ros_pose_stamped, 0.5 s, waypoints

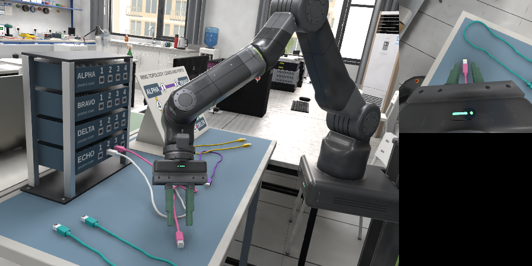R 482 491 47, -22 53 -82, 93 38 0, 27. Camera 374 1061 414, 15 -94 -29, -98 -18 11
pose: {position: {x: 0.4824, y: 0.4909, z: 0.0465}, orientation: {x: -0.532, y: -0.792, z: -0.167, w: 0.249}}
gripper: {position: 0.0274}

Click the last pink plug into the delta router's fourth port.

pose: {position: {x: 0.4807, y: 0.4870, z: 0.0186}, orientation: {x: -0.546, y: -0.783, z: -0.170, w: 0.246}}
